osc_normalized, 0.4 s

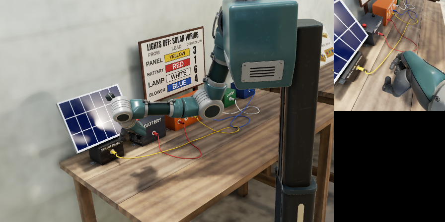R 475 -268 138, 43 -20 -88, -70 -69 -19, 12, tips 18 28 106, 17 66 108, 6 43 74, -10 40 66, -22 39 60. Base. Camera 203 999 770, 8 -92 -37, -100 -5 -8

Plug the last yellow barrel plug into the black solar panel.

[-0.025, 0.008, 0.019, -0.017, -0.010, -0.015, 0.75, 0.000, 0.000, 0.000, 0.000, 0.000, 0.000, 0.000, 0.000, 0.000, 0.000, 0.000, 0.000, 0.000, 0.000, 0.000, 0.000, 0.000, 0.000]
